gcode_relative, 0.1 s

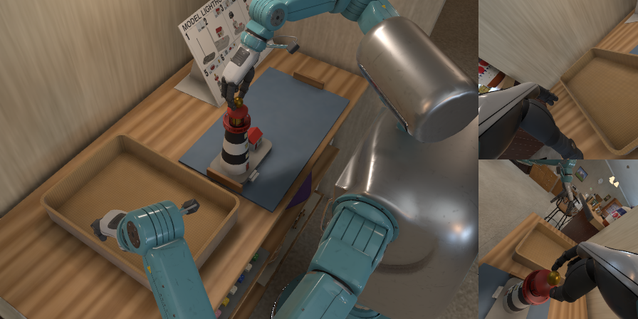R 480 -24 276, -2 -1 -100, 26 97 -1, 15, tips 5 27 124, 24 68 126, 6 44 70. L 443 422 247, 0 0 -100, -100 0 0, 96, tips 15 12 123, 21 -106 124, 4 -106 125. Base. Camera 85 647 975, 32 -56 -77, -84 -53 4

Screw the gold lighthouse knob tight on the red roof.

T1 G91 G1 X0.0 Y0.0 Z0.0 A0.0 B0.0 C0.0 S2.8
T1 M100 (thumb) 1.1 2.3 0.1
T1 M100 (index) -1.0 -2.0 -0.4
